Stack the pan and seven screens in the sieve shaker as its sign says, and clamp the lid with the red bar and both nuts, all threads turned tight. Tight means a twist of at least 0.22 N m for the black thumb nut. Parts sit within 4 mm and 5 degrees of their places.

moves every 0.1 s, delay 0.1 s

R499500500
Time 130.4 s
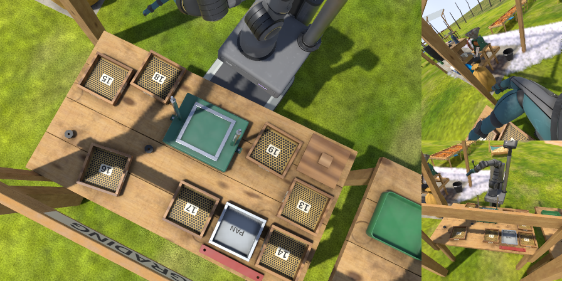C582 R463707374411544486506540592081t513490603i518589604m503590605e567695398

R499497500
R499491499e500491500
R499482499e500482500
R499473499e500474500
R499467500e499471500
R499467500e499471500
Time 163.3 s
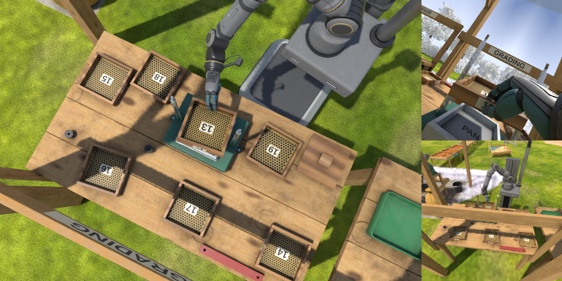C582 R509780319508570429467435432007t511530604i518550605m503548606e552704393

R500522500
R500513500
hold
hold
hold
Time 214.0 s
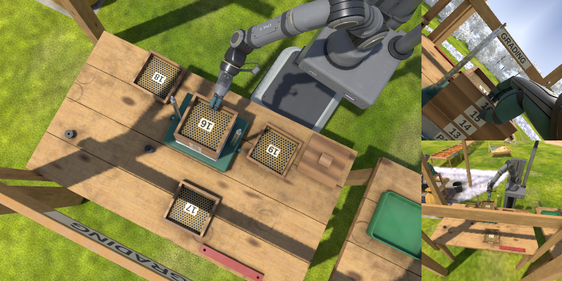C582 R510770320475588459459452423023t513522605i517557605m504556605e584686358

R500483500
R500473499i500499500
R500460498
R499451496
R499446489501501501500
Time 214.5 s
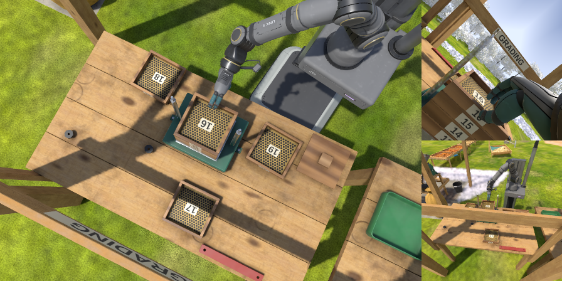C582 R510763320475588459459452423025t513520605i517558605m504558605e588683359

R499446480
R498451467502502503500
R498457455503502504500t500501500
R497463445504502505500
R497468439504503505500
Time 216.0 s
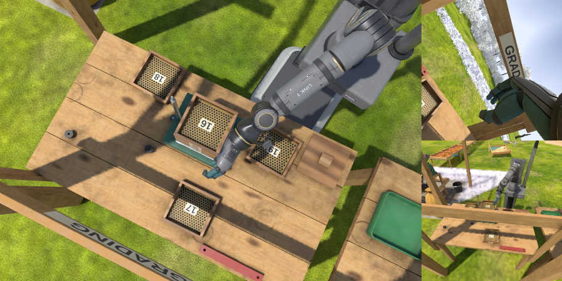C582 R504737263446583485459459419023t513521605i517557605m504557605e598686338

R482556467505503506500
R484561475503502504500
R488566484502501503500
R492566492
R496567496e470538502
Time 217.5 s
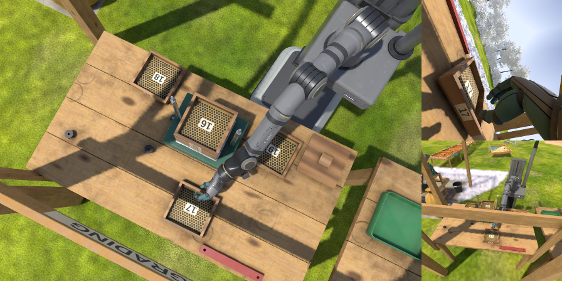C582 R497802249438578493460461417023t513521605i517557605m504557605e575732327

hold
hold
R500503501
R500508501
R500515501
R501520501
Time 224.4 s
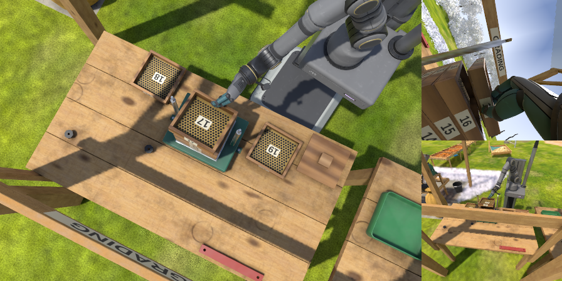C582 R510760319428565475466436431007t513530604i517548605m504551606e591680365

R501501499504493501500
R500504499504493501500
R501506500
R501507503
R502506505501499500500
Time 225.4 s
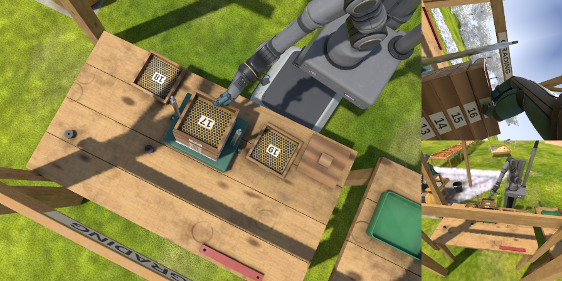C582 R511763320432569477470445422007t513530604i517548605m504551605e592680365

R498499495506500497500t502511497i500493498m500494497
Rt501504499i500498499m500498499
Rt500499500i500501500m500501500
R499500499t500499500m500502500
R499500499t500498500i500502500m500502500
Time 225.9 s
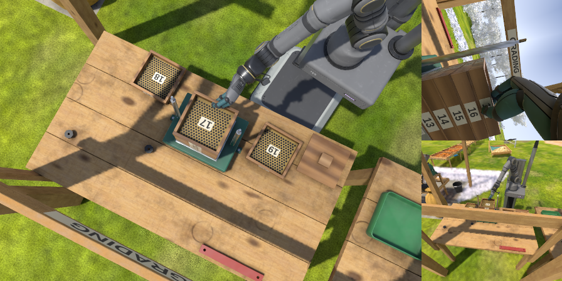C582 R511763319435575485467454417009t513528605i517549605m504551606e595679365

Rt500498500i500503500m500503500
Rt500495500i500507500m500505500
Rt500495500m500503500
hold
Rt500499500
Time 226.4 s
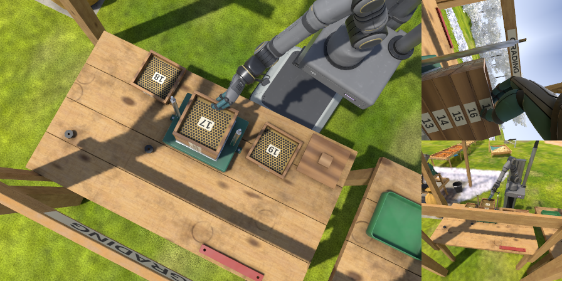C582 R510763319435574484467454417022t512522605i517556605m504556606e594679365

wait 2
R500497500t500498500i501502500m500502500
R500494500
R500490501
R500487503499500499500
R500485504499500498500
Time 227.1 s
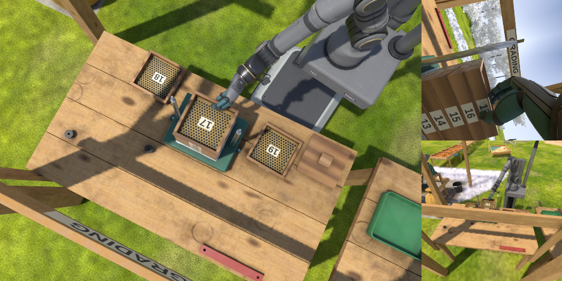C582 R510762319435575484467454417025t512520605i518558605m504558606e596678365

R501486505499499497500
R501489506499499497500
R501492506
hold
R500498502500500499500
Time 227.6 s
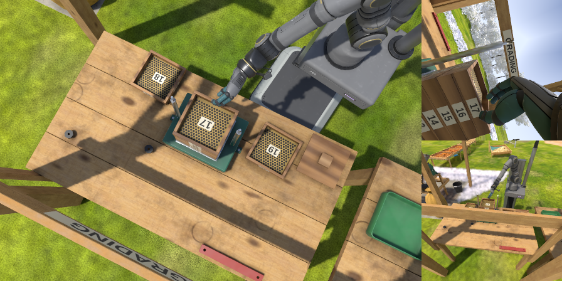C582 R511757321438576482467454418025t512520605i518558605m504558606e600676367

hold
hold
hold
B500499500
B497493500
B492482500
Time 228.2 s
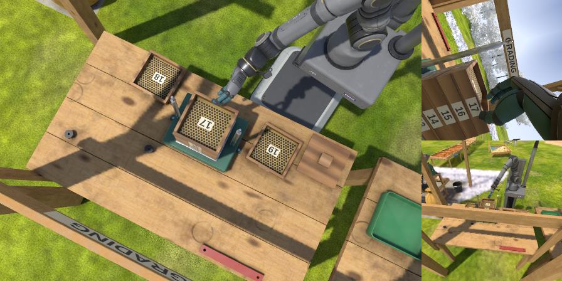C582 R511757322438577483466454418025t512520605i518558605m504558606e600676367

B486468500
B481456499
B478448499
B476444500
B476442500
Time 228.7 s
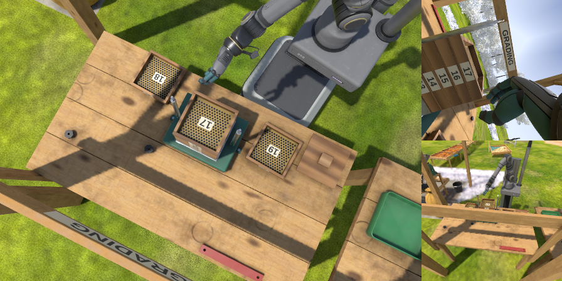C582 R499757341438577483466454418025t512520605i518558605m504558606e590676383

B477444499
B479450499
B483460500
B488472500
B493485500
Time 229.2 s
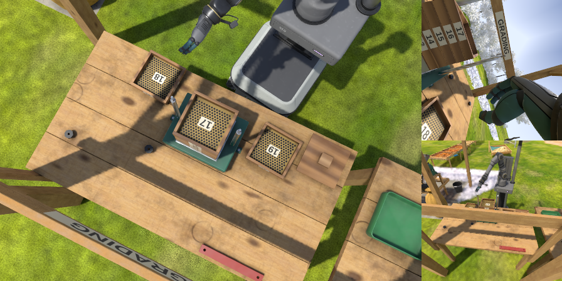C582 R484757365438577482466454418025t512520605i518558605m504558606e575676408

hold
hold
R500500499
hold
hold
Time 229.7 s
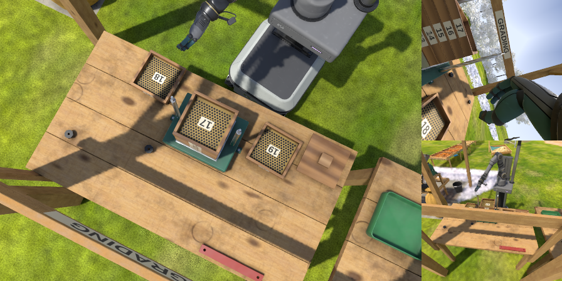C582 R483757367438577483466454418025t512520605i518558605m504558606e572676412

hold
R499501500
R497505501500500498500
R495511502499499497500
R490522504498498494500
R485531506496497491500
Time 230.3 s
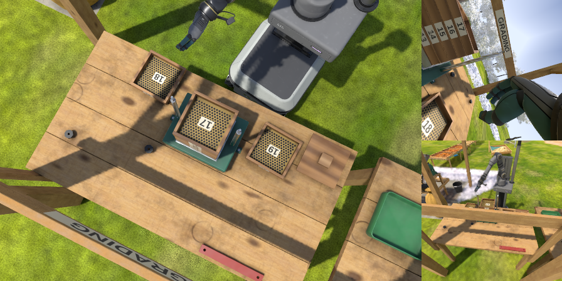C582 R482759367440578482466455418025t512520605i518558605m504558606e571677412

R480543509495496487500
R476552511494496485500
R474558511493496483500
R473560512493496483500
R474559512493496483500
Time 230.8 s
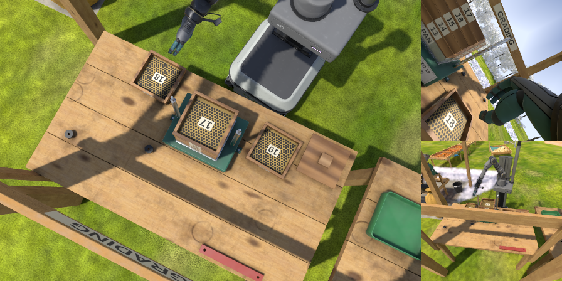C582 R473780371459587472461455420026t512520605i518558605m504558606e549691413

R475556512493496484500
R478550511494496487500
R482542508495497490500
R487530506497498493500
R492519503498499496500
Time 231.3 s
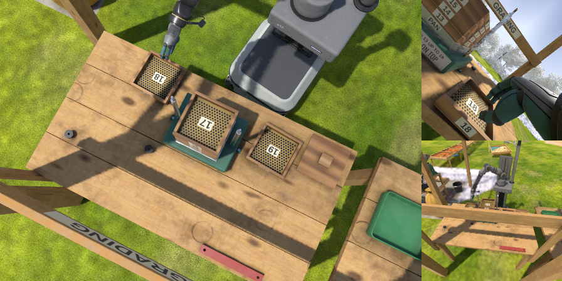C582 R465800375477590462457456421026t512520605i518558605m504558606e536710416

R496510502
hold
R500501500
hold
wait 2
R500505499
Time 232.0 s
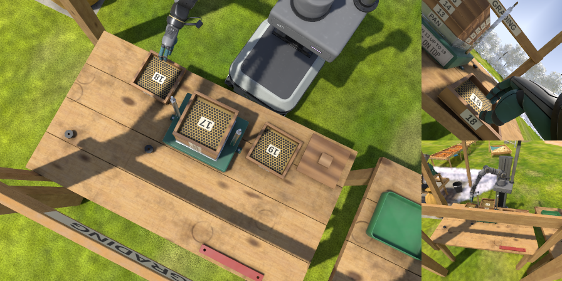C582 R464803375479590462456456421026t512520605i518558605m504558606e534713416

R500512499
R500521499
R500526499t500504500i500497500m500496500
R500525500t500506500i500494500m500494500
R500519500500501500500t500506500
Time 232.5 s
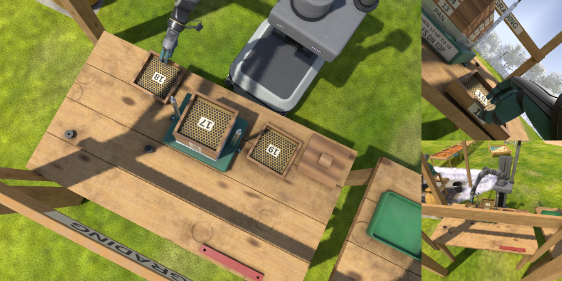C582 R464809375479590461457456421023t512522605i518557606m504557606e533717416

R500511500t500506500i500494500m500494500
Rt500505500i500494500m500494500
R500502500t500505500i500494500m500494500
Rt500500499i500494500
Rt500504499i499497499m500498499
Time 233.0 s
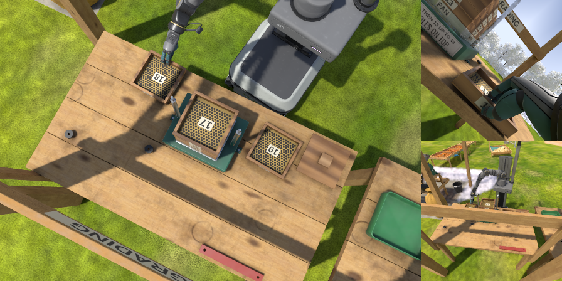C582 R464813375478590462456456422009t512528605i518549606m504549607e532721416

Rt501510496i499493497m500496497
Rt502516495i499491496m500495497
Rt502516494i499491496
Rt502515495i499490496m500494497
hold
R500497499
R500494499
R500486500
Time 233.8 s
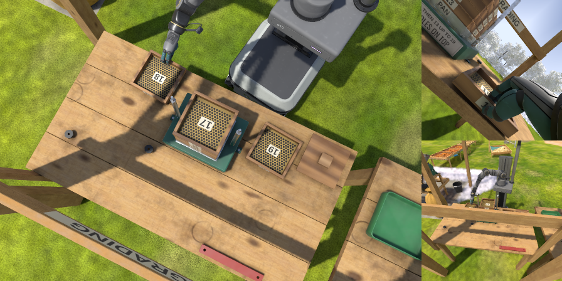C582 R464813375478590462456456422006t512530604i517548605m504549606e532721416

R500477500498500501500
R500465500497500502500
R500454500495499502500
R501442500494499503500
R502435500493499504500
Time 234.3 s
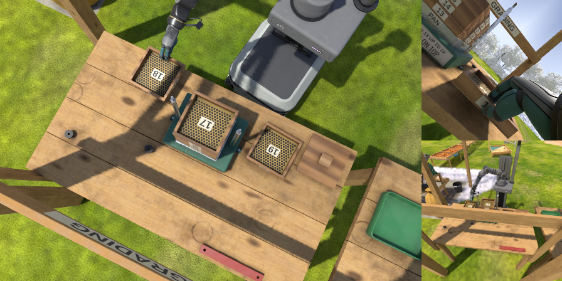C582 R464801375477588459457453423007t512530604i517549606m504549606e534714416

R506431499493500504500
R511432496493500504500e526458506
R518434493493499503500
R525437490494499503500
R532439486495499503500
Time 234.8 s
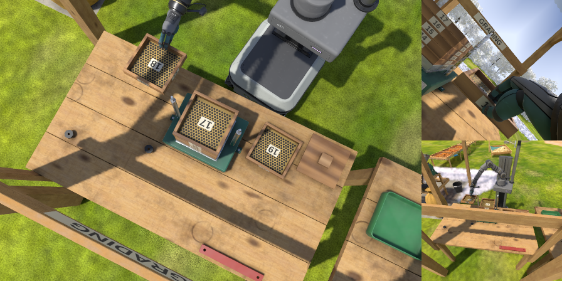C582 R469771373473583451460444428007t512530604i517549606m504549606e546694418

R538442484496499502500
R542443482496499502500
R544444481496498501500
R544445480496498502500
R544445480
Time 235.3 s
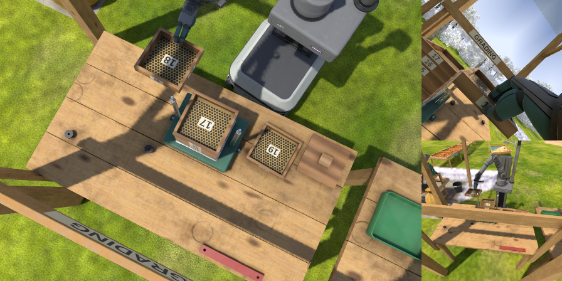C582 R485748366471579446462439430007t512530604i517549606m504549606e567678416

R542447478497499501500
R540450473497499501500
R535456466497499501500t501514495
R530461458497499501500
R525467449
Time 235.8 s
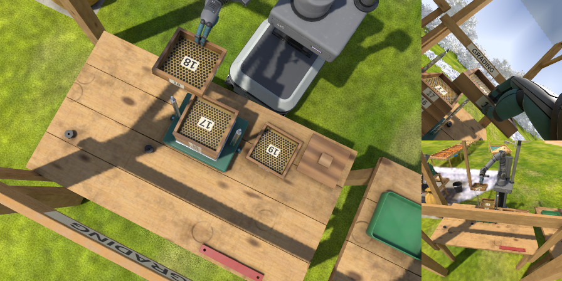C582 R501728354470577444464436432007t512530604i517549606m504549606e589672414

R520473441
R516480437499499500500
R512488437
R510499443
R508512451499499501500
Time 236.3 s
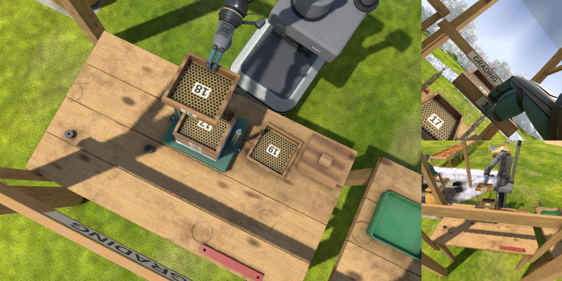C582 R507721332471577443465436432007t512530604i517549606m504549606e591672413

R506527463
R503542474
R501552485
R500558493
R500555498500500500500
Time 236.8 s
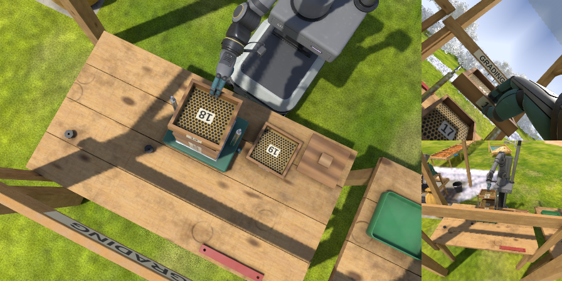C582 R509735319471576442466435432007t512530604i517549606m504549606e581674408

R500547500
R500535501
R500524501
R500513501
R500506500
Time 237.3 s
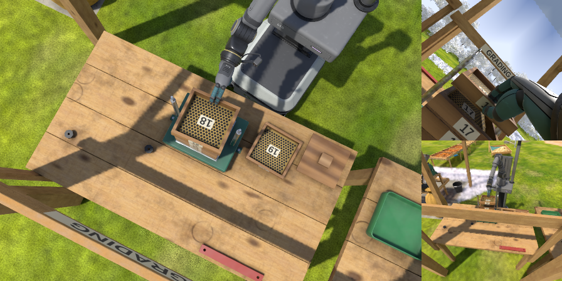C582 R509752319471577443466436432007t512530604i517549606m504550606e570678403

hold
hold
hold
R499504500498502499500
R499508500498504499500e493504500
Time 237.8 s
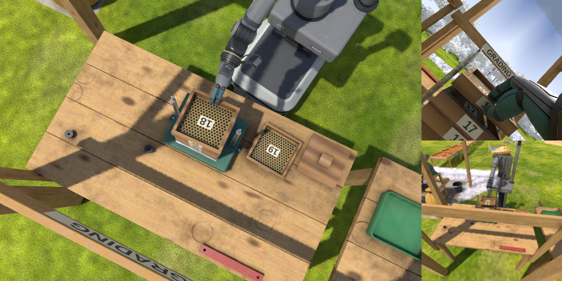C582 R509753319471576442466436432007t511530604i517549606m504550606e569678403

R500510503
R502508505
R503505507503501498500t503513496m500493497
R502502506507500496500
R501500502512500494500
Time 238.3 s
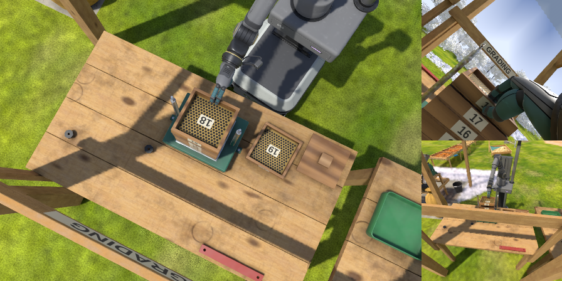C582 R510756320470577444462437433007t512530604i517549606m503550606e568679403

R499499499515500493500
R498499498
R497499498t502510497i500492497m500494497
Rt501503499i500497499m500498499
Rt500499500i500501500m500501500
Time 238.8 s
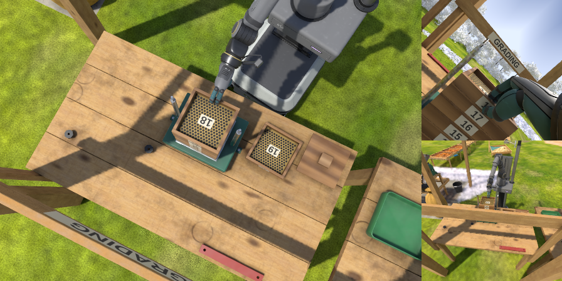C582 R510756320476587456458450424007t512529604i518549606m503549606e571678404

Rt500499500i500501500
Rt500498500i500502500m500502500
Rt500498500i500502500m500503500
Rt500494500i500506500m500507500
Rt501493500m500505499
Rt501496500
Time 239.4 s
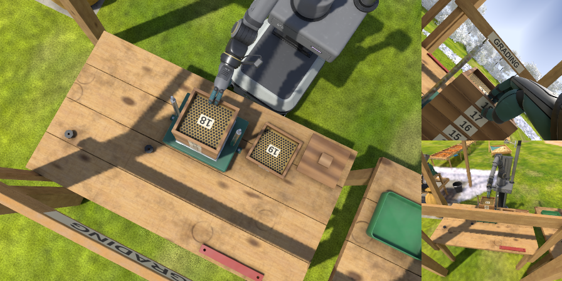C582 R510756320476586456458450424020t512523604i518555606m503556606e570678404

Rt501499500
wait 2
R500497500t500498500i500502499m500502500
R500492500t500499500m500501500
R501485499i500501500
R504479498499500499500
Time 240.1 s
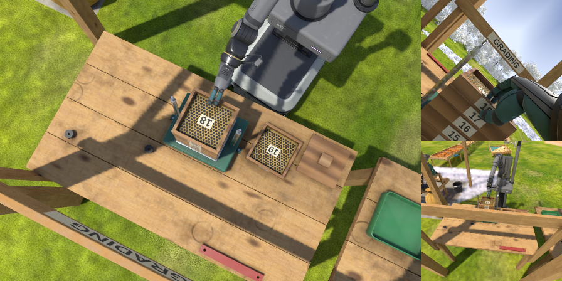C582 R510755320476586456458450424024t512521604i518558605m503558605e571678405

R513477496499499498500
R523479493499498497500
R537488489499498496500
R548498484499497494500
R557509482498497493500
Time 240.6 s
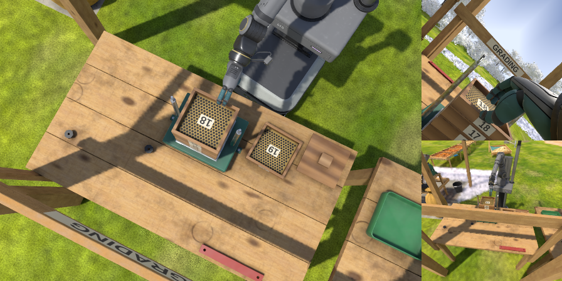C582 R518748317480587454457450424024t512521604i518558606m503558605e578675407

R560517481498496492500
R559525482498496492500
R555533484498496493500
R551541486498496493500
R547548488498497493500
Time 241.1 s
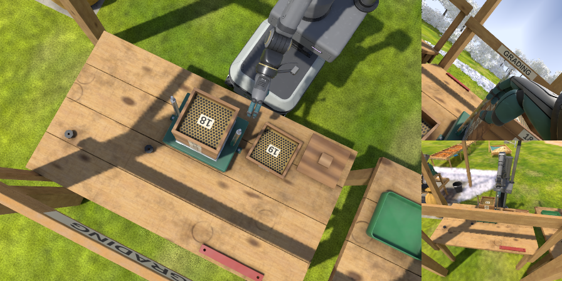C582 R542756310491587451456452424024t512521604i518558606m503558605e582674404

R544553490498497493500
R543555491498497493500
R542556491498497493500
R542556492498497493500
R539557493498497493500
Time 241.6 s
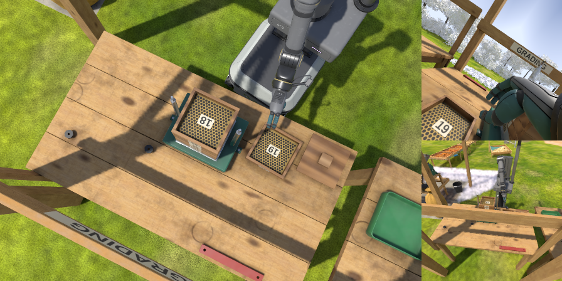C582 R561778305502585448455454423024t512521604i518558606m503558605e571681392

R536556494498497494500
R529550496498497495500
R522543498499498495500
R513531500499498497500
R506522501
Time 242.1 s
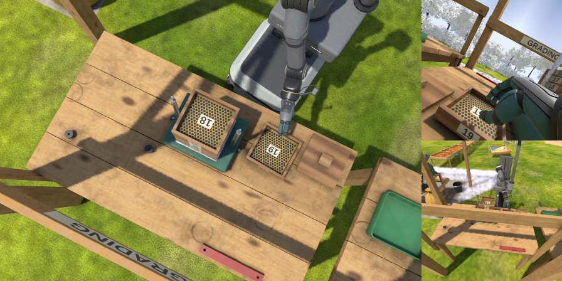C582 R574799303510584446455456423024t512521604i518558606m503558605e562698375

hold
R501505500
hold
hold
hold
R499503500500500499500
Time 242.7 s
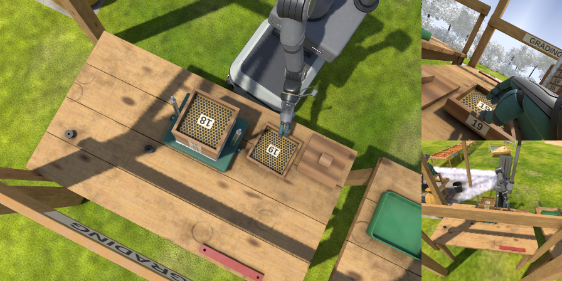C582 R575803303512583446455456422024t512521604i518558606m503558605e560704372

R499507501
R498514501
R499519501
R499521501
R499521500t500503500i500496500m500497500
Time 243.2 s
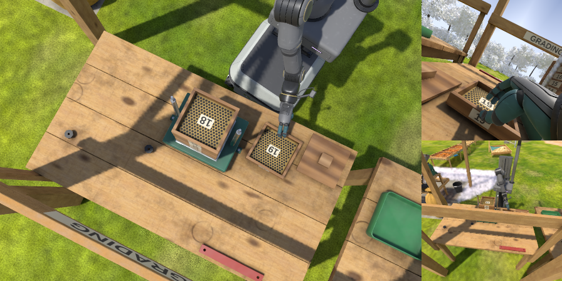C582 R575808303512583446455456422024t512521604i518558606m503558605e559707370

R499517501t500505500i500494500m500495500
R499513500i500494500
Rt500504500i500494500m500495500
R500503500t500504500i500494500m500495500
Rt500504500i500494500m500495500
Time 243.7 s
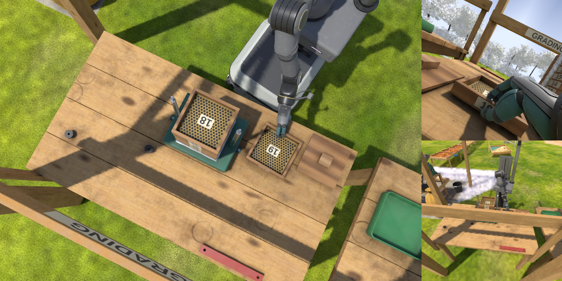C582 R575813303512583446455456422012t513526604i518550606m503551605e558714367

Rt500502500i500498499m500495500
Rt500499500m500495500
Rm500495500
Rt500504499i500496499m500499499
Rt501511497i499492498m501499498
Rt501516495i499490497m501497498
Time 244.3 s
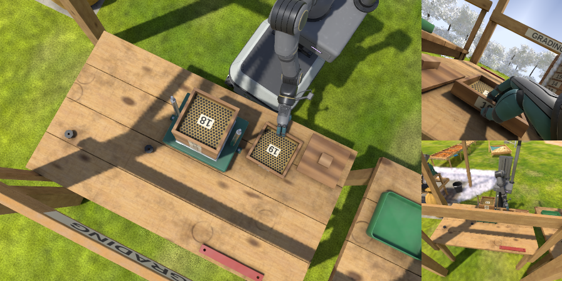C582 R575814303512583446455456422009t513526605i518549605m503546606e558714367

Rt501517495i499489496m501496498
R499497500t501515495m500495498
R499494500
R499487500e499490506
R500478500e500482510
R499466500499500501500
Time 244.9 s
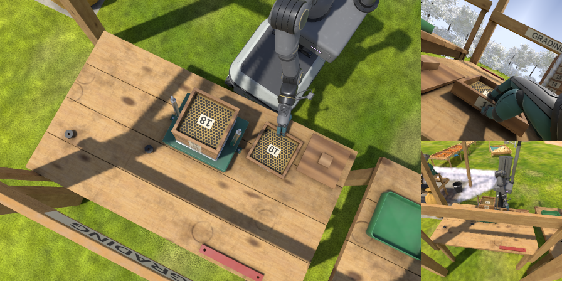C582 R575812303512583446455456422006t513529604i518548606m503547605e558712368

R500453501498500501500
R499442501497500502500
R500435501496499502500
R500430501496499502500
R500428501496499502500
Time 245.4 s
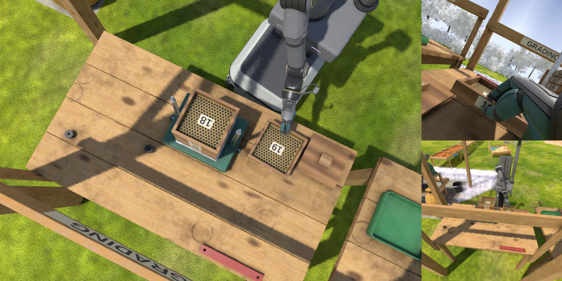C582 R575791303511582444456454423007t513529604i518549606m503547605e564692380

R500427501496500502500
R499427501496499502500
R500427500496499502500
R500427500496499502500
R499427500496500502500
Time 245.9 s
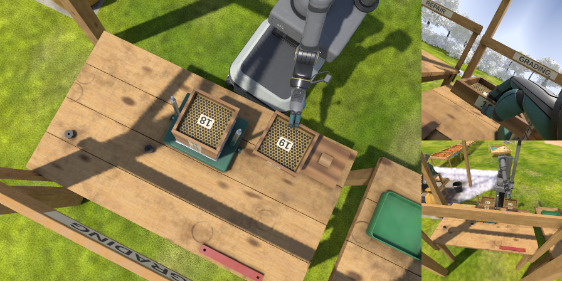C582 R575761303510580440458449425007t513529604i518549606m503547605e584675400

R498427501496500502500
R494430502496499503500
R486435503495499503500
R476443505495499503500
R465452507494499503500
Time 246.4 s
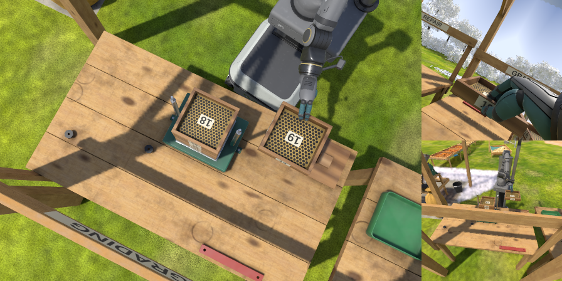C582 R573733304508577436460444427007t513529604i518549606m503547605e603672416

R454462510494499503500
R444472513494499503500
R437481515494499502500t499514495
R432487516495499502500
R430491517
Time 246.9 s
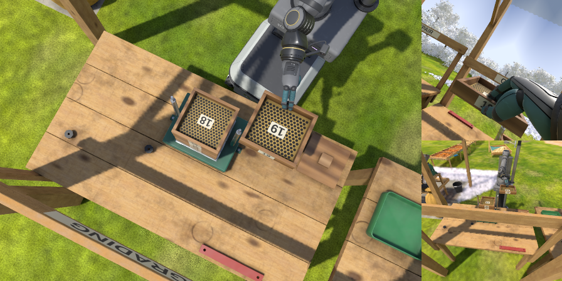C582 R556720307506572431463438431007t513529604i518549606m503547605e600672417

R429492517498499501500
R429494518
R431496517
R436502516
R444510514
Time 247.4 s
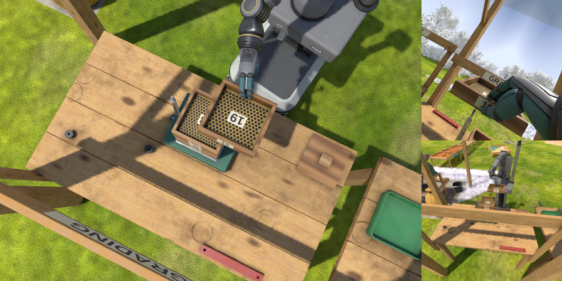C582 R527717314507571429465436432007t513529604i518549606m503547605e588672410

R456522511500499501500
R467534508
R479544505
R488551503499500500500
R495551502
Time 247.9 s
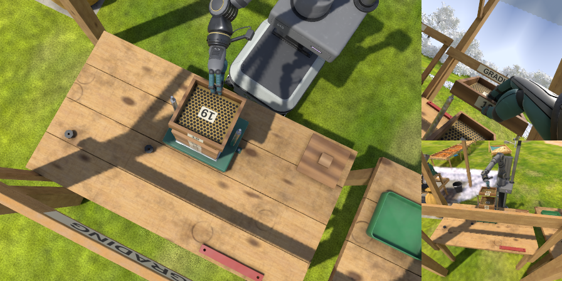C582 R509729319507571430466436431007t513529604i518549606m503547605e571678403

R498545501
R500534500e482510496
R500523500
R500514501
hold
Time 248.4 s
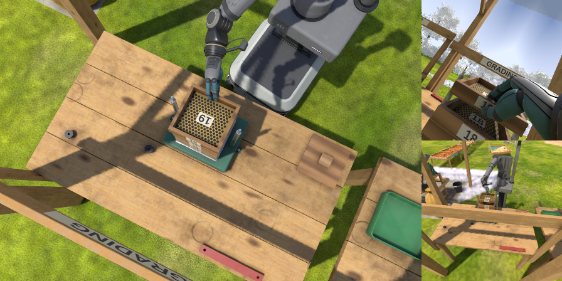C582 R508744319507571429466435432007t512529604i518549606m503547605e565681401

hold
hold
hold
R500503499
R500508499500501499500
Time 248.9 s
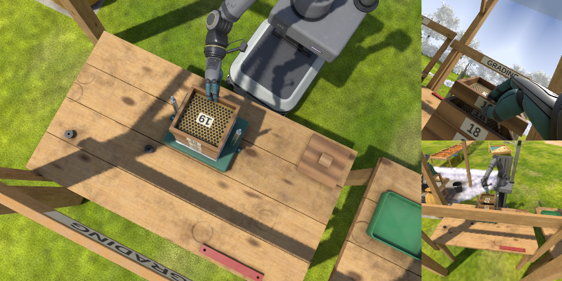C582 R508746319507571430466435432007t512529604i518549606m503547605e564682401

R501509502
R502508505501501499500
R503504507503501499500
R503502506507500497500
R502501502512500494500
